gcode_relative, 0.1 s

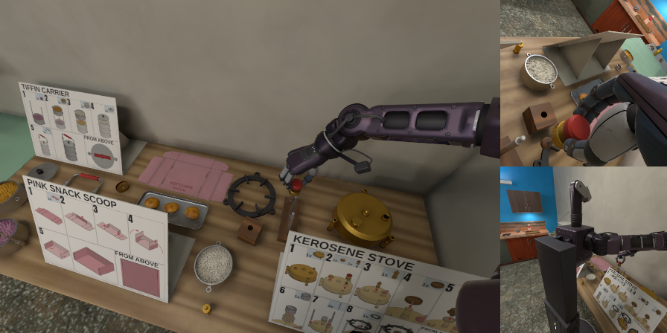R 443 -152 275, 1 2 -100, -8 100 2, 23, tips 13 21 104, 20 57 105, 6 57 105, -9 35 47, -18 35 43. Base. Camera 127 -10 756, 62 -5 -78, -8 -100 0

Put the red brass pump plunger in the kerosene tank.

G91 G1 X-0.3 Y-23.3 Z-2.3 A0.1 B0.2 C-3.2 S8.8
